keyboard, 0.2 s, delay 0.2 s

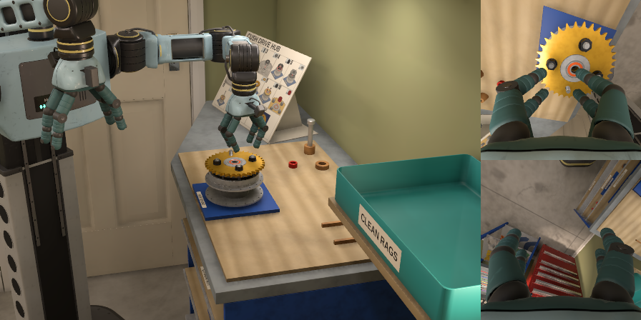R -277 413 1046, 0 100 0, 72 0 69, 112, tips 19 -66 131, 19 66 131, -19 66 131, -19 -66 131. L 8 620 1480, -1 100 1, -88 0 -47, 41, tips 19 29 131, 19 -28 131, -19 -28 131, -19 28 131. Base. Camera 785, 0 41 91, 100 0 0

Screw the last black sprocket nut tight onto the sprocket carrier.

L> a4 r1 w18 q17 l1
